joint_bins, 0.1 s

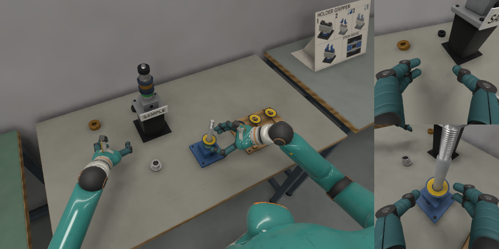R joints 40 29 -24 118 -133 73 -98, 491 -19 110, 49 63 -60, 84 -52 14, 64, tips 0 -41 145, 12 39 146, -12 40 147. L joints 22 60 -11 109 -132 47 -72, 571 340 92, 82 -22 -53, -26 -96 0, 61, tips 0 40 146, 12 -39 147, -12 -38 147. Torso joints 484. Base. Camera 41 234 824, 60 -18 -78, -26 -97 3

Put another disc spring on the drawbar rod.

128 133 133 122 136 131 121 138 128 128 128 128 128 128 128 128 128 128 128 128 127 128 128 128 125 128 128 128 128 128 128 128 128 128 128 128 128 128
